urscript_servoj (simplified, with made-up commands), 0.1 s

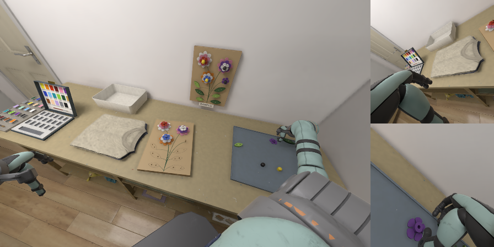R joints -7 45 52 71 56 -74 24, 233 -781 48, 0 0 -100, 57 -82 0, 16, tips 14 19 90, 14 60 91, 6 36 63. L joints 43 47 -16 136 106 -149 115, 419 205 253, 0 0 -100, -100 0 0, 81, tips 13 10 103, 18 -89 104, 3 -90 105. Torso joints 275. Base. Head -30 40. Camera 113 -44 606, 60 -38 -70, -50 -87 5
right: servoj([-0.1155, 0.7906, 0.9106, 1.2307, 0.9726, -1.2962, 0.4121])
right: rq_move(204)
right: set_thumb([0.014, 0.019, 0.090])
right: set_index([0.014, 0.060, 0.091])
right: set_middle([0.006, 0.036, 0.063])
left: servoj([0.7423, 0.8249, -0.2783, 2.3780, 1.8416, -2.5958, 2.0158])
left: rq_move(0)
left: set_thumb([0.013, 0.010, 0.103])
left: set_index([0.018, -0.089, 0.104])
left: set_middle([0.003, -0.090, 0.105])
set_torso([0.275])
set_base([0.000, 0.000, 0.0000])
set_head([-0.5225, 0.6990])

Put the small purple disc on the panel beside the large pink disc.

right: servoj([-0.1141, 0.7848, 0.9063, 1.2185, 0.9660, -1.2767, 0.3993])
right: set_index([0.014, 0.059, 0.091])
set_base([0.000, 0.000, 0.0005])
